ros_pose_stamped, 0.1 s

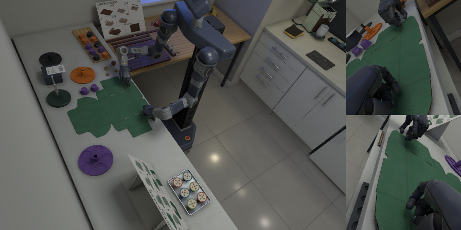R 402 -164 11, 4 14 -99, 25 96 15, 28, tips 16 16 107, 16 75 107, 6 43 74, -10 40 66, -21 39 59. L 401 159 11, 4 -15 -99, -26 95 -15, 29, tips 15 -16 108, 16 -76 108, 6 -44 75, -10 -41 66, -21 -39 60. Base. Camera 964 964 1334, -43 -44 -79, -84 52 16
right_pose: {position: {x: 0.4019, y: -0.1642, z: 0.0107}, orientation: {x: 0.130, y: 0.989, z: 0.073, w: 0.010}}
right_gripper: {position: 0.0285}
right_thumb: {thumb_x: 0.0156, thumb_y: 0.0159, thumb_z: 0.1072}
right_index: {index_x: 0.0163, index_y: 0.0755, index_z: 0.1074}
right_middle: {middle_x: 0.0061, middle_y: 0.0433, middle_z: 0.0743}
right_ring: {ring_x: -0.0099, ring_y: 0.0405, ring_z: 0.0661}
right_little: {little_x: -0.0214, little_y: 0.0392, little_z: 0.0594}
left_pose: {position: {x: 0.4005, y: 0.1592, z: 0.0108}, orientation: {x: -0.132, y: 0.988, z: -0.076, w: 0.009}}
left_gripper: {position: 0.0290}
left_thumb: {thumb_x: 0.0153, thumb_y: -0.0157, thumb_z: 0.1076}
left_index: {index_x: 0.0161, index_y: -0.0760, index_z: 0.1075}
left_middle: {middle_x: 0.0063, middle_y: -0.0436, middle_z: 0.0748}
left_ring: {ring_x: -0.0099, ring_y: -0.0407, ring_z: 0.0663}
left_little: {little_x: -0.0210, little_y: -0.0393, little_z: 0.0600}
base: {forward: 0.0000, left: 0.0000, turn_left: 0.000}

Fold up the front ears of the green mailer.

right_pose: {position: {x: 0.4013, y: -0.1574, z: 0.0229}, orientation: {x: 0.129, y: 0.989, z: 0.076, w: 0.009}}
right_gripper: {position: 0.0266}
right_thumb: {thumb_x: 0.0155, thumb_y: 0.0180, thumb_z: 0.1065}
right_index: {index_x: 0.0163, index_y: 0.0756, index_z: 0.1074}
right_middle: {middle_x: 0.0061, middle_y: 0.0434, middle_z: 0.0744}
right_ring: {ring_x: -0.0100, ring_y: 0.0405, ring_z: 0.0662}
right_little: {little_x: -0.0212, little_y: 0.0392, little_z: 0.0595}
left_pose: {position: {x: 0.4002, y: 0.1537, z: 0.0227}, orientation: {x: -0.130, y: 0.988, z: -0.078, w: 0.008}}
left_gripper: {position: 0.0266}
left_thumb: {thumb_x: 0.0162, thumb_y: -0.0183, thumb_z: 0.1063}
left_index: {index_x: 0.0161, index_y: -0.0761, index_z: 0.1076}
left_middle: {middle_x: 0.0061, middle_y: -0.0437, middle_z: 0.0751}
left_ring: {ring_x: -0.0099, ring_y: -0.0409, ring_z: 0.0662}
left_little: {little_x: -0.0207, little_y: -0.0393, little_z: 0.0600}
